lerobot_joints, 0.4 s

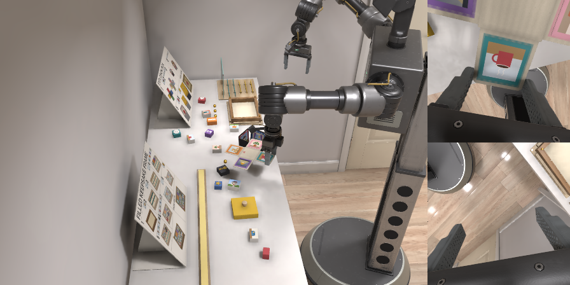R joints 121 38 -117 125 -71 16 94, 436 -259 314, 0 0 -100, 98 -18 0, 96. L joints 97 27 -124 115 -60 -6 -14, 446 211 133, 1 0 -100, -14 -99 0, 67. Torso joints 827. Base. Camera 183 1665 1321, 27 -75 -60, -95 -32 -2
{"right_j1.pos": 120.7, "right_j2.pos": 38.0, "right_j3.pos": -116.8, "right_j4.pos": 125.2, "right_j5.pos": -70.6, "right_j6.pos": 15.9, "right_j7.pos": 94.4, "right_grip.pos": 88, "left_j1.pos": 97.0, "left_j2.pos": 26.8, "left_j3.pos": -123.6, "left_j4.pos": 114.6, "left_j5.pos": -59.6, "left_j6.pos": -6.5, "left_j7.pos": -13.8, "left_grip.pos": 60, "t1.pos": 826.7, "forward.pos": 0.0, "left.pos": 0.0, "turn_left.pos": 0.0}

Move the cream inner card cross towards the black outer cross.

{"right_j1.pos": 120.8, "right_j2.pos": 37.9, "right_j3.pos": -116.8, "right_j4.pos": 125.3, "right_j5.pos": -70.6, "right_j6.pos": 15.9, "right_j7.pos": 94.6, "right_grip.pos": 88, "left_j1.pos": 96.9, "left_j2.pos": 26.9, "left_j3.pos": -123.6, "left_j4.pos": 114.4, "left_j5.pos": -59.6, "left_j6.pos": -6.1, "left_j7.pos": -14.1, "left_grip.pos": 57, "t1.pos": 826.7, "forward.pos": -14.5, "left.pos": 0.0, "turn_left.pos": 0.4}
